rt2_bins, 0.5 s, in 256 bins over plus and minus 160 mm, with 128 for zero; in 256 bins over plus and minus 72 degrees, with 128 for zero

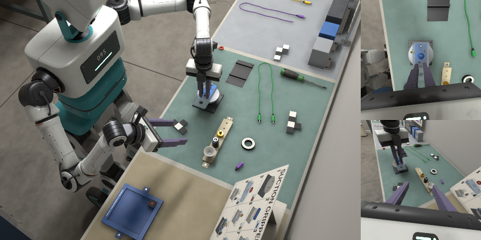R 487 -76 177, 37 68 -63, 88 -48 0, 80. L 458 186 84, 1 0 -100, 98 19 1, 16. Base. Camera 906 -639 1243, -33 47 -82, 86 50 -6

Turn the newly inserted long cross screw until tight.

0 128 128 128 128 128 128 96 128 128 127 128 128 135 224 128 128 128
